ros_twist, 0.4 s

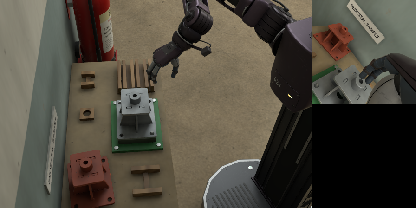R 420 -199 234, 6 0 -100, 100 -4 6, 50, tips 13 8 105, 20 71 105, 5 71 105, -8 34 56, -17 33 50. Base. Camera 797 554 1088, -28 -59 -76, -91 41 1

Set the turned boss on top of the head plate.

finished: true
